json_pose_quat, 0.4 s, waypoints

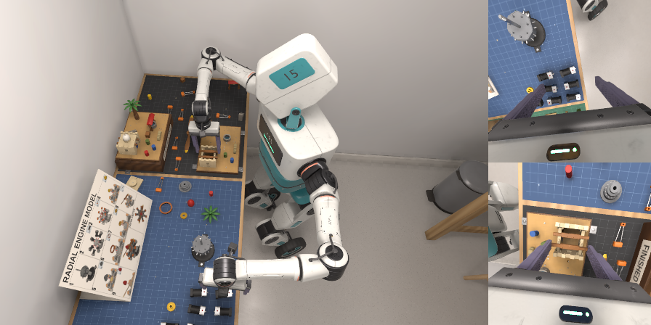R 343 -198 78, -3 14 -99, 90 -43 -8, 91. L 480 421 168, 0 0 -100, -88 47 0, 128. Base. Camera 538 615 1314, -23 -48 -85, -93 37 4
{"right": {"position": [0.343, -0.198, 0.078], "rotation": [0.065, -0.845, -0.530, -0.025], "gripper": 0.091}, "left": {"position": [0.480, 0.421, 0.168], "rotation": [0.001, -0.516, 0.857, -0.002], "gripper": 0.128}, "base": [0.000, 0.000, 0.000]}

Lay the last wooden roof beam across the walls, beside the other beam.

{"right": {"position": [0.344, -0.200, 0.075], "rotation": [0.040, -0.838, -0.543, -0.041], "gripper": 0.081}}
